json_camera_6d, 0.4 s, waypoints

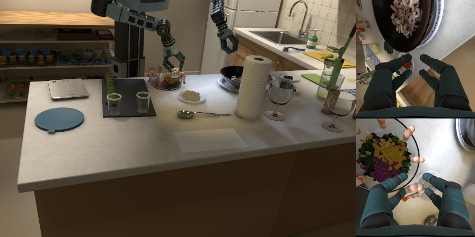R -11 -265 1602, 26 75 60, 95 -9 -30, 28, tips 18 -23 130, 19 21 130, -19 27 131, -19 -27 131. L 329 -415 1879, 41 90 13, -71 23 66, 15, tips 19 16 131, 19 -15 131, -19 -16 131, -19 15 131. Base. Camera 1570, 9 -88 -47
{"right": {"position": [-0.011, -0.265, 1.602], "rotation": [0.172, -0.652, 0.738, 0.950, -0.089, -0.300], "gripper": 0.028, "thumb": [0.018, -0.023, 0.130], "index": [0.019, 0.021, 0.130], "middle": [-0.019, 0.027, 0.131], "ring": [-0.019, -0.027, 0.131]}, "left": {"position": [0.329, -0.415, 1.879], "rotation": [-0.567, 0.365, -0.738, -0.712, 0.234, 0.662], "gripper": 0.015, "thumb": [0.019, 0.016, 0.131], "index": [0.019, -0.015, 0.131], "middle": [-0.019, -0.016, 0.131], "ring": [-0.019, 0.015, 0.131]}, "base": [0.000, 0.000, 0.000]}

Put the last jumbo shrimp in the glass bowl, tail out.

{"right": {"position": [-0.014, -0.259, 1.609], "rotation": [0.171, -0.652, 0.738, 0.950, -0.089, -0.300], "gripper": 0.028, "thumb": [0.018, -0.023, 0.130], "index": [0.019, 0.021, 0.130], "middle": [-0.019, 0.021, 0.130], "ring": [-0.019, -0.021, 0.130]}, "left": {"position": [0.329, -0.415, 1.879], "rotation": [-0.567, 0.364, -0.738, -0.712, 0.234, 0.662], "gripper": 0.015, "thumb": [0.019, 0.016, 0.131], "index": [0.019, -0.016, 0.131], "middle": [-0.019, -0.016, 0.131], "ring": [-0.019, 0.016, 0.131]}, "base": [0.000, 0.000, 0.000]}
